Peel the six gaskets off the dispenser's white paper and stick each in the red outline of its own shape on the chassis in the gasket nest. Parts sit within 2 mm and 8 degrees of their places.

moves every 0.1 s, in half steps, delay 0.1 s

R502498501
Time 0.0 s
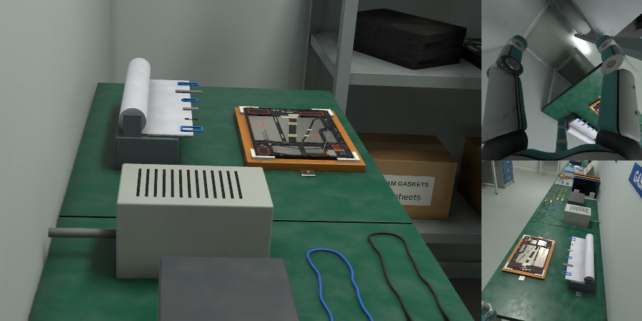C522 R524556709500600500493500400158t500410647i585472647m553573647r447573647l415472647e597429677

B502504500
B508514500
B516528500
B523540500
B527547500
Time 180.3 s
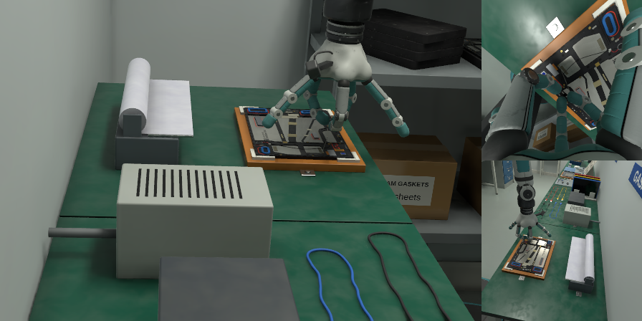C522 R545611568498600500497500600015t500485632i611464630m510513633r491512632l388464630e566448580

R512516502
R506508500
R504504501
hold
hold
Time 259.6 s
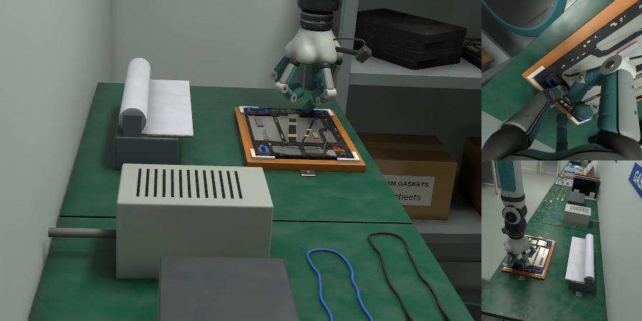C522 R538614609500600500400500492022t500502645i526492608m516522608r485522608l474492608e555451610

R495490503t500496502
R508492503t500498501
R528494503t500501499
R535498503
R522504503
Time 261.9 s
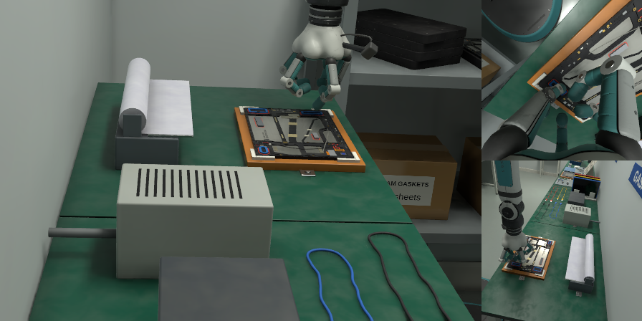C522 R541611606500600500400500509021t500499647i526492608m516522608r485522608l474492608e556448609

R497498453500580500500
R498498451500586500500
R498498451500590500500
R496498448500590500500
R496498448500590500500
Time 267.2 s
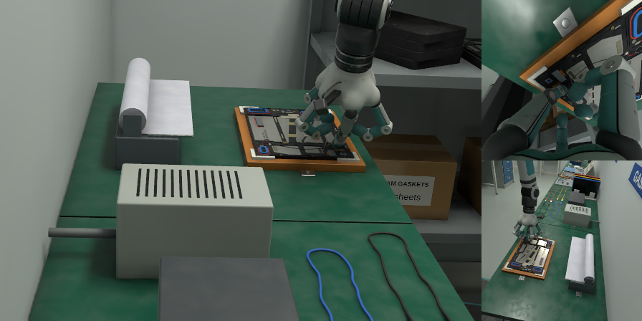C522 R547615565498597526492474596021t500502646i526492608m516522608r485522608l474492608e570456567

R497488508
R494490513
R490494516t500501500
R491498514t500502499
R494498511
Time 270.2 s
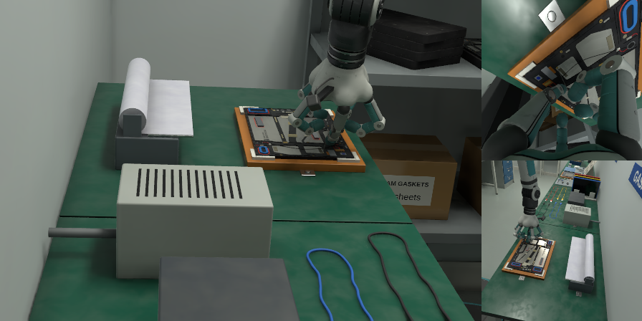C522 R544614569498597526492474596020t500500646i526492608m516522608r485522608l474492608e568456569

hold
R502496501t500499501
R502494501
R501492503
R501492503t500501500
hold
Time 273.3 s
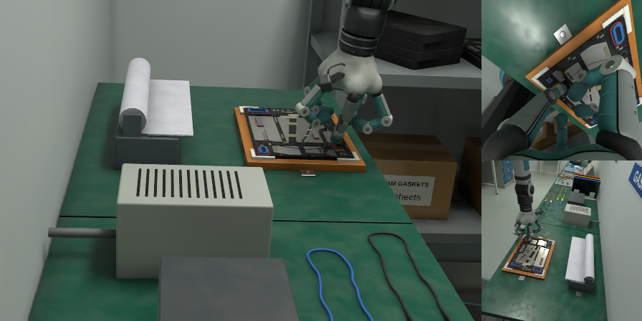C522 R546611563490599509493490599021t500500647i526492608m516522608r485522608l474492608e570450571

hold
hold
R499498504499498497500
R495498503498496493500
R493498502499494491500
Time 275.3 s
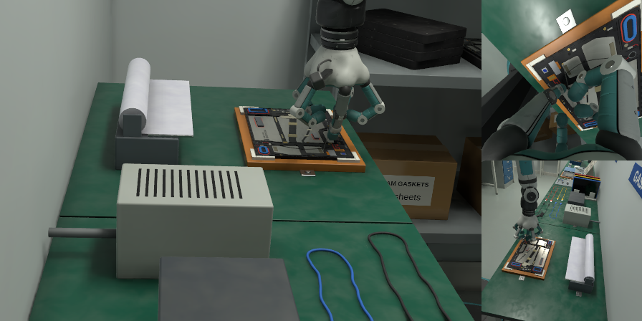C522 R545611569505600504480497598021t500500647i526492608m516522608r485522608l474492608e565450579

R511500506498500499500
R509500505496500499500
R509498505
R507498504497500501500
hold
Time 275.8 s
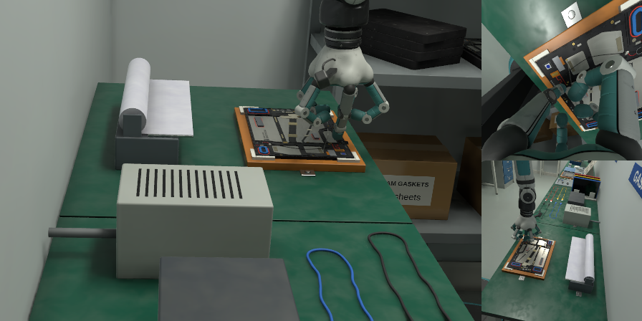C522 R547612570506600502480499598021t500500647i526492608m516522608r485522608l474492608e564450580

hold
hold
hold
hold
hold
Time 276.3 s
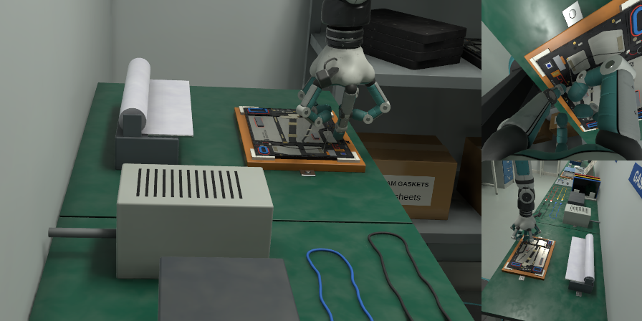C522 R547612570505600501479500598021t500500647i526492608m516522608r485522608l474492608e564450580

hold
hold
hold
hold
hold
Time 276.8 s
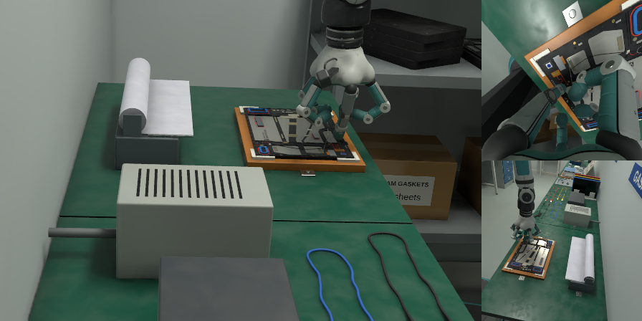C522 R547612570505600501479500598021t500500647i526492608m516522608r485522608l474492608e564450580

hold
hold
hold
R502496501500496500500
R500494500500492500500
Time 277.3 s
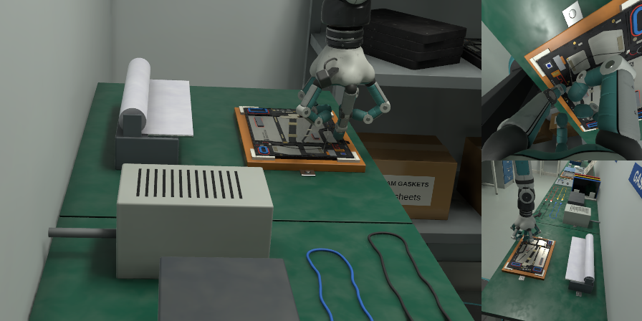C522 R547612570505600501479500598021t500500647i526492608m516522608r485522608l474492608e564450580

R501494498499490502500
R501494498499486502500
R499494497499482502500
R497496497500480500500
R499498496500476500500
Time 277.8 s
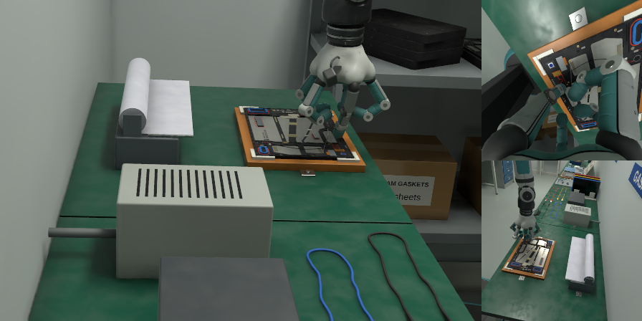C522 R547611569504600502468500595021t500500647i526492608m516522608r485522608l474492608e565449580

R500498494499472502500
R500498494497468501500
R500498494497468501500
R503498492499466502500
R503498492499466502500
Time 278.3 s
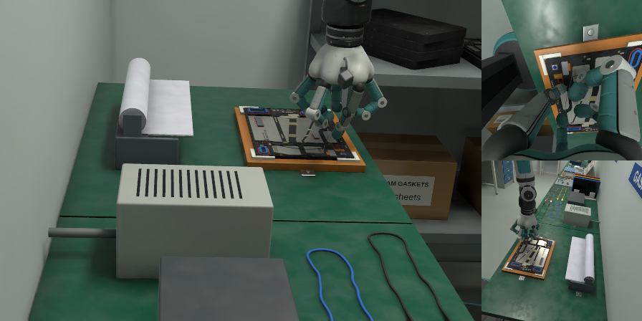C522 R546611567503600501445500583021t500500647i526492608m516522608r485522608l474492608e566449579

R503498492497464501500
R504498493497462501500
R506498494497460501500
R504498493497462501500
R504500495499470502500
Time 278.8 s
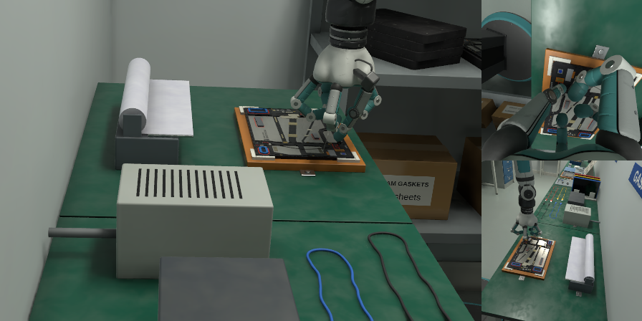C522 R547611565501600501419500559021t500500647i526492608m516522608r485522608l474492608e567449577

R504500495499478502500
R504502495497484501500
R503504497498490499500
R503506499500494500500
R501504498
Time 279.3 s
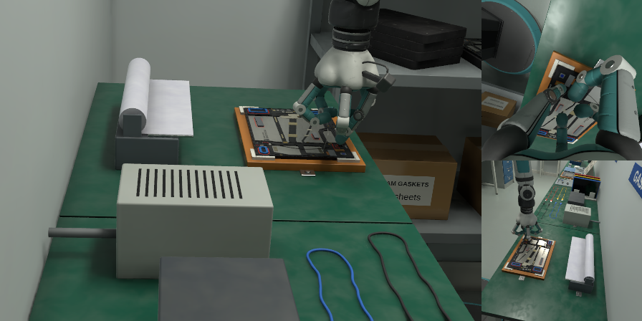C522 R547611563500600500409500542021t500500647i526492608m516522608r485522608l474492608e567449576

R499504497
R497502497
R496502499
R498502499
hold
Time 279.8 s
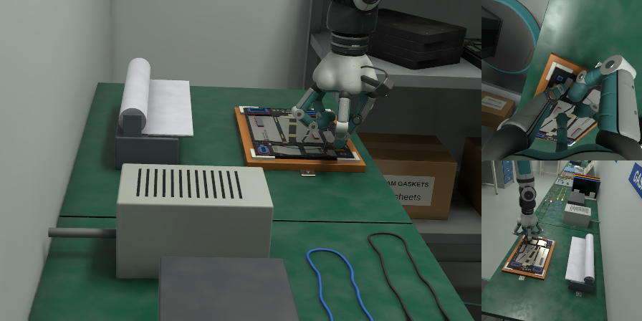C522 R546613562500600500409500541021t500500647i526492608m516522608r485522608l474492608e567451575

hold
hold
hold
hold
hold
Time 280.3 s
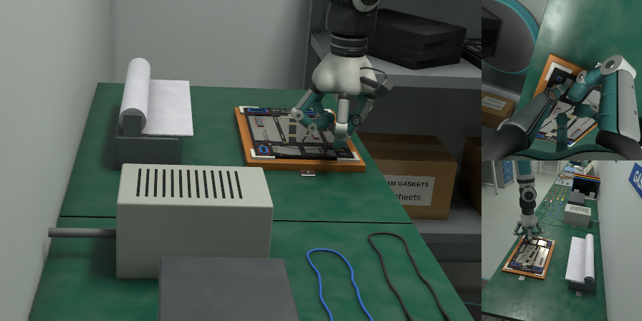C522 R546613562500600500409500541021t500500647i526492608m516522608r485522608l474492608e567451575

R501494503
R501492503499500497500
R499490502497500495500
R499490502497500495500
R499490504497500495500
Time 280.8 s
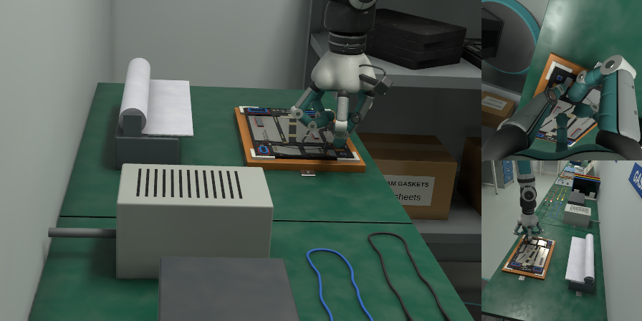C522 R546612562502600499409502541021t500500647i526492608m516522608r485522608l474492608e566451576

R498490506497500495500
R498488506497500495500
R496488505497500495500
R497490508496500492500
R500490506495500490500
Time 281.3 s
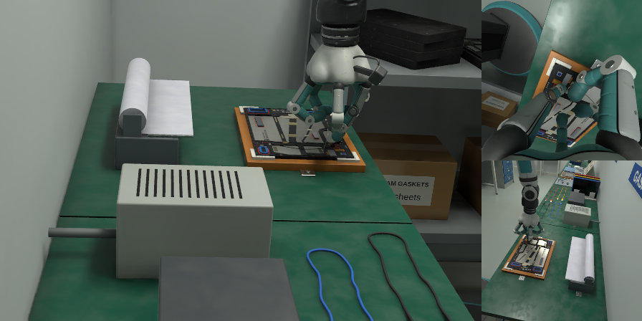C522 R545610563507600497409507541021t500500647i526492608m516522608r485522608l474492608e566449579

R501490504496500492500
R503490503497500495500
R505492504
R508494503
R506496502
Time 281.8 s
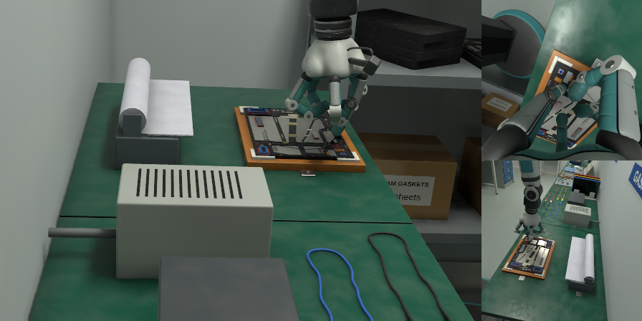C522 R545608563513599494410514541021t500500647i526492608m516522608r485522608l474492608e565448582

hold
hold
hold
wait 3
R501498503500520500500
R501498504499544497500
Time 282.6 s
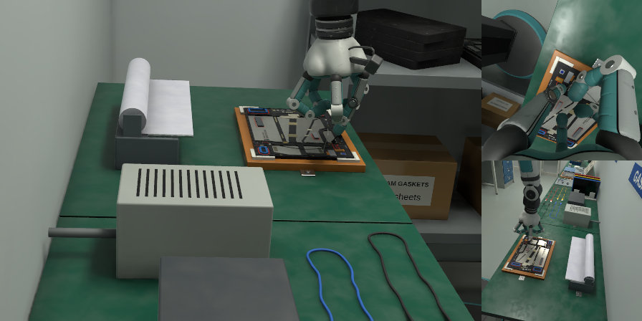C522 R546607563513599494410514542021t500500647i526492608m516522608r485522608l474492608e565448582

R502498507499558496500
R502498507499564496500
R501498504499570496500
R503500505500574494500
R502500507501578492500
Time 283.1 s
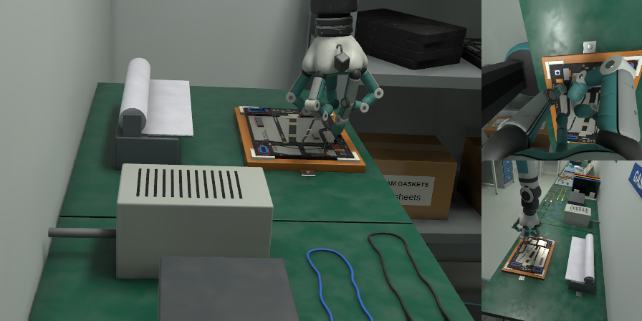C522 R545607564511598487449517584021t500500647i526492608m516522608r485522608l474492608e564447584

R502498507501580490500
R504498508499580489500
R504500506499578489500
R504500506500576487500
R504498506500574487500
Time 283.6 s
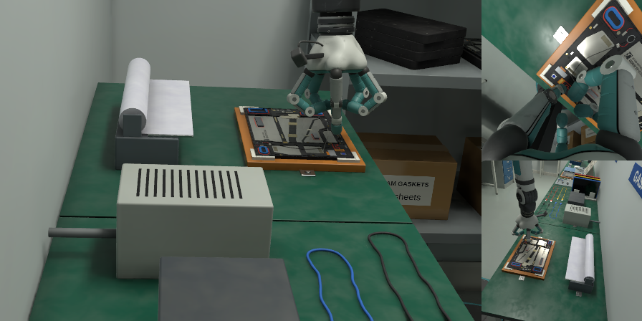C522 R546608565509598480521518596021t500500647i526492608m516522608r485522608l474492608e562447587

R506498506500570487500
R507498504499564489500
R505500504499558489500
R503500503499548491500
R503498503498528493500
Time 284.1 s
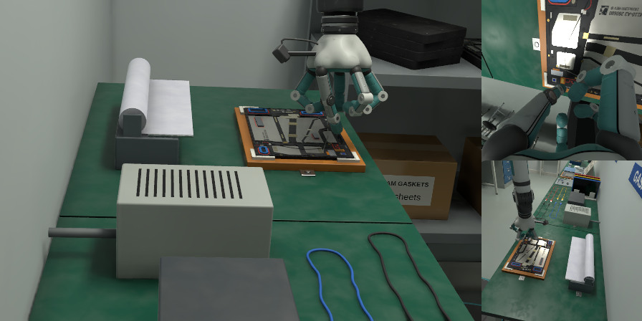C522 R546608566506597475574512566021t500500647i526492608m516522608r485522608l474492608e562447589

hold
hold
hold
hold
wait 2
R501500504504500501500
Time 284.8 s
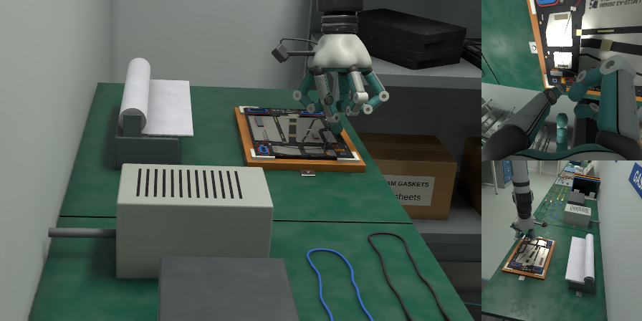C522 R546608566506596474579511560021t500500647i526492608m516522608r485522608l474492608e561447590

R498502506506500502500
R498502506506500502500
R498502506506500502500
R496502505506500502500
R497502503506500502500
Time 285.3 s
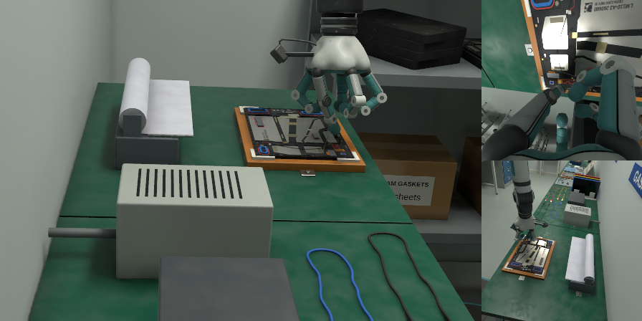C522 R545609567505598479579509560021t500500647i526492608m516522608r485522608l474492608e562447589

R497502503506500502500
R496504501506500502500
R495504503506500502500
R497504503506500502500
R497506501506500502500
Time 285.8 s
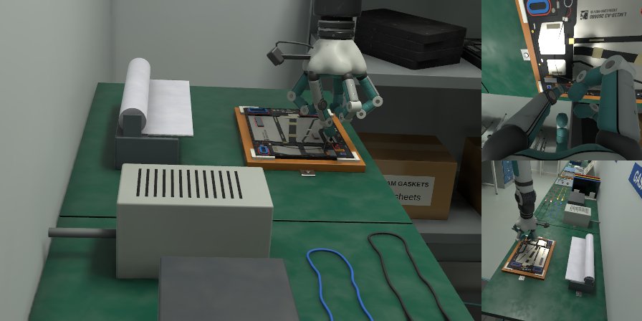C522 R544610568503599484579507561021t500500647i526492608m516522608r485522608l474492608e562448587

R496506501506500502500
R496506501504500501500
R497508501504500499500
R497508503504500499500
R497506503504500501500
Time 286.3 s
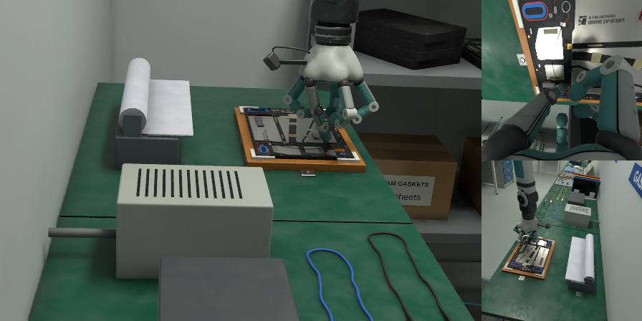C522 R542612568503599489579504561021t500499647i526492608m516522608r485522608l474492608e562450585

R499504504504500501500
R501502504
R501502498
R503500492
R505498491
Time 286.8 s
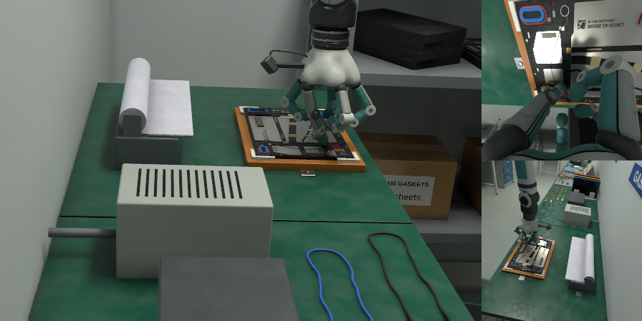C522 R541614567503600491579503561021t500499647i526492608m516522608r485522608l474492608e561452584

R507498492
R507498492
R509498492
R509498492
R510498495
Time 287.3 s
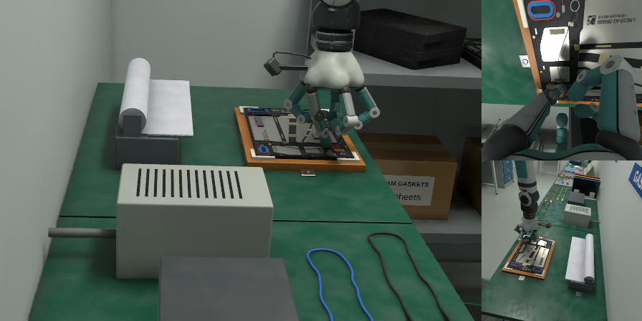C522 R543613565503600491579503561021t500499647i526492608m516522608r485522608l474492608e563452582

R511498498
R511498498
R509500497
R509500497
R509498497
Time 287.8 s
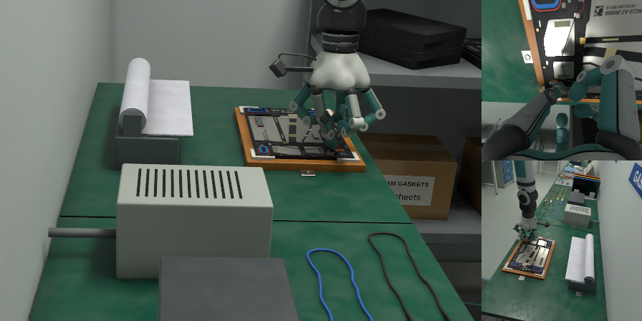C522 R545614563503600491579503561021t500499647i526492608m516522608r485522608l474492608e563452580

R509498497
hold
hold
hold
hold
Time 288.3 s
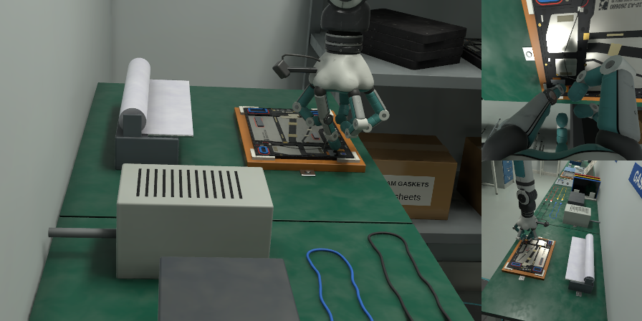C522 R546614562503600491579503561021t500499647i526492608m516522608r485522608l474492608e564452579

hold
hold
hold
R503498505500502500500
R504498508
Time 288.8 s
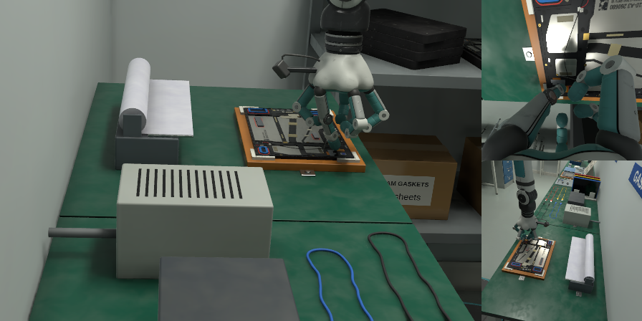C522 R546614562503600491579503561021t500499647i526492608m516522608r485522608l474492608e564452579

R506498513500504500500
R506498515500504500500
R508498515500504500500
R507498517500504500500
R509498518500504500500
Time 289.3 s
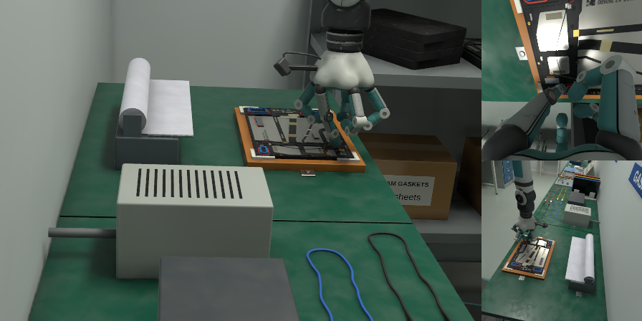C522 R547613565503600491581503558021t500499647i526492608m516522608r485522608l474492608e563451581

R509498518500504500500
R507498517500504500500
R506500519500504500500
R507500517500504500500
R508498515
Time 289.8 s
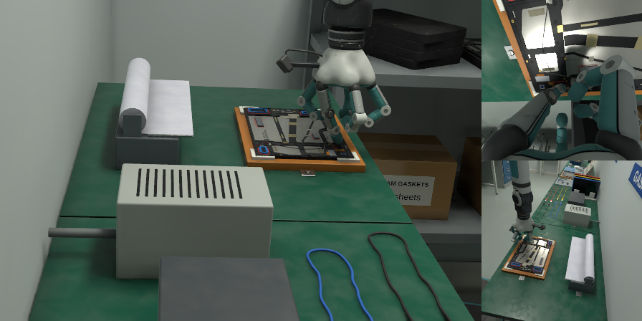C522 R548614570503600491583503555021t500499647i526492608m516522608r485522608l474492608e563451583

R506498513500502500500
R505498510
hold
hold
R503500503
